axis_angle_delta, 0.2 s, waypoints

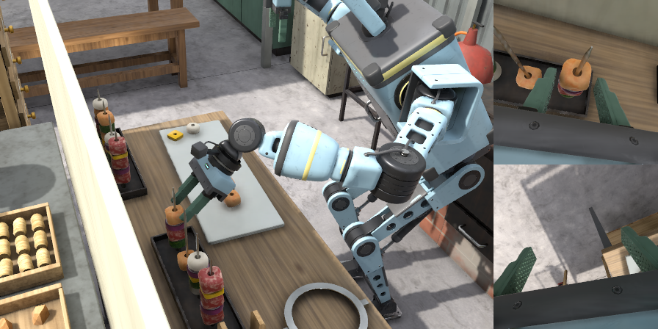R 364 -231 236, 0 0 -100, 0 100 0, 110. L 728 424 126, 69 15 -71, 22 -98 1, 49. Base. Camera 771 1260 848, -17 -79 -59, -98 20 2

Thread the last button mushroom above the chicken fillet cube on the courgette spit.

right position: 0.0 0.0 0.0
left position: -5.2 -10.7 1.6; rotation: 0.02 0.00 -1.00 6.4; gripper: 5.2
base: 0.0 0.0 0.1
